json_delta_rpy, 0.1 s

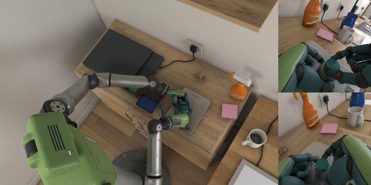R 548 22 75, 54 47 -70, 66 -75 0, 15, tips 15 26 124, 16 68 125, 6 45 62, -10 43 56, -22 42 51. L 553 29 45, -22 -82 -53, -97 26 0, 25, tips 14 -19 124, 15 -73 125, 6 -45 63, -10 -42 56, -22 -42 51. Camera 332 -338 1350, 6 42 -91, 81 -55 -20

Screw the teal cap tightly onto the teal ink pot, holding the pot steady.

{"right": {"position": {"x": 0.3, "y": 0.2, "z": -0.4}, "rotation": {"roll": 0.1, "pitch": 0.1, "yaw": -5.7}, "grip": 0.01}, "left": {"grip": 0.10}}
